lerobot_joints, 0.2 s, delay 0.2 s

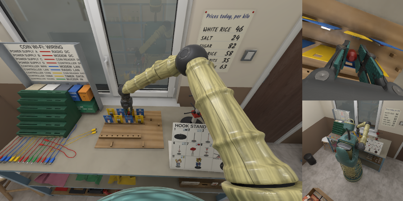R joints 111 -6 45 79 -59 -50 66, 788 195 117, 10 1 -99, 2 -100 -1, 25. Torso joints 658. Base. Camera 136 1 773, 78 1 -63, 1 -100 0
{"j1.pos": 111.1, "j2.pos": -5.5, "j3.pos": 44.8, "j4.pos": 79.5, "j5.pos": -59.5, "j6.pos": -49.5, "j7.pos": 66.4, "grip.pos": 22, "t1.pos": 658.3, "forward.pos": 0.0, "left.pos": 0.0, "turn_left.pos": 0.0}

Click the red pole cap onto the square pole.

{"j1.pos": 116.3, "j2.pos": -0.1, "j3.pos": 48.7, "j4.pos": 84.4, "j5.pos": -59.3, "j6.pos": -53.2, "j7.pos": 57.2, "grip.pos": 0, "t1.pos": 656.8, "forward.pos": 0.0, "left.pos": 0.0, "turn_left.pos": 0.0}
